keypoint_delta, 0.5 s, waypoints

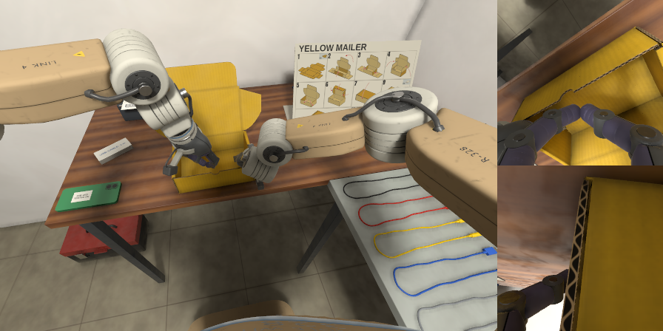R -1 519 485, -11 66 75, -97 8 -22, 4, tips 0 -11 144, 0 10 144. L -112 430 370, 12 95 28, -93 1 36, 0, tips 0 8 144, 0 -6 146. Base. Camera 1406, 0 76 64, 100 0 0

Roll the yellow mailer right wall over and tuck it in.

R500470500507498502494499499t500497500i500503500 L500500500496500501504500498t500502501i500499502 B500500500
